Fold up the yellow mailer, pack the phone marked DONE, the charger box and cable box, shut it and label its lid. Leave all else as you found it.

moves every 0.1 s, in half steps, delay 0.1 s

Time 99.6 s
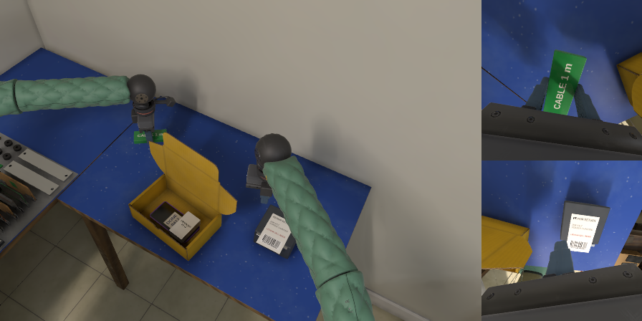C552 R529741403500600500599500486000e562689280 L434762476500600501516501401045e311700442

L423500428500476500500e429506483
L432500426498474501500e439508483
L454498429497474500500e460508487
L477500430497476500500e484504495
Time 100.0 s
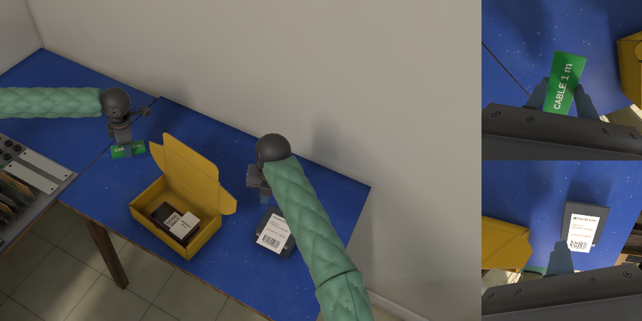C552 R529741403500600500599500486000e562688280 L418762461500600501534501406045e293699438

L505500431498476501500e512508503
L531498431500476500500
L555498430500476500500
L571498428498476501500
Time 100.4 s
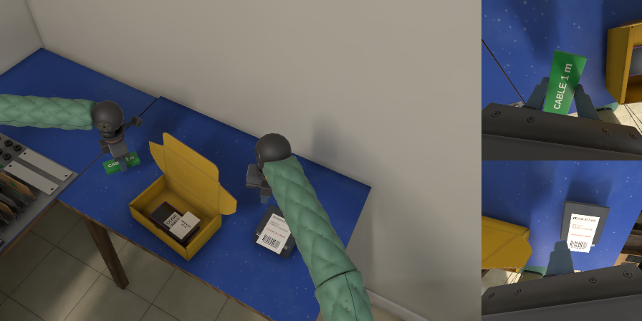C552 R529741403500600500599500486000e562689280 L418763447500600500550500414045e292700437

L580498429498476501500e593518520
L582500430500476500500e596516517
L579498432500476500500e594514514
L579498432500476500500
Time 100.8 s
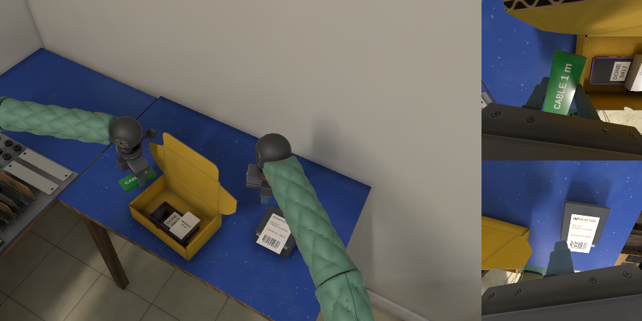C552 R529741404500600500599500486000e562689280 L434763433500600500565500424045e308703441

L584496432500476500500
L577498436500478497500
L545498461500486497500
L514498485500494500500
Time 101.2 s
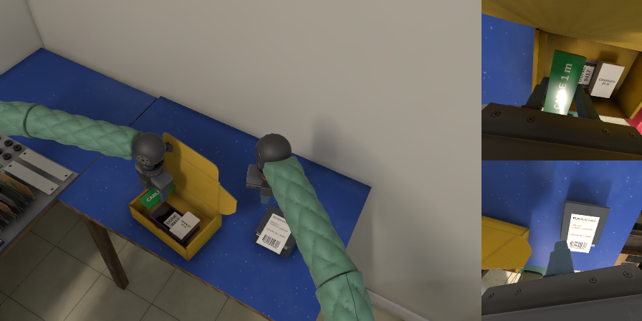C552 R529741403500600500599500486000e562689280 L451763419500600500577500437045e327707442

hold
hold
hold
hold
